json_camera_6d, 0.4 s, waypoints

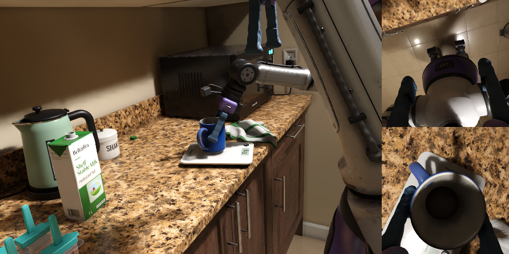R 70 16 997, -41 86 30, 4 -31 95, 88. L 139 -156 593, 9 95 30, 51 -31 80, 100. Camera 409, -9 -95 -30
{"right": {"position": [0.070, 0.016, 0.997], "rotation": [-0.912, -0.400, -0.089, 0.042, -0.308, 0.950], "gripper": 0.088}, "left": {"position": [0.139, -0.156, 0.593], "rotation": [-0.853, -0.082, 0.515, 0.513, -0.307, 0.801], "gripper": 0.100}}

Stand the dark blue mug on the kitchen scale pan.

{"right": {"position": [0.072, 0.022, 0.999], "rotation": [-0.912, -0.401, -0.090, 0.042, -0.309, 0.950], "gripper": 0.066}, "left": {"position": [0.139, -0.156, 0.593], "rotation": [-0.853, -0.082, 0.515, 0.513, -0.307, 0.801], "gripper": 0.100}}
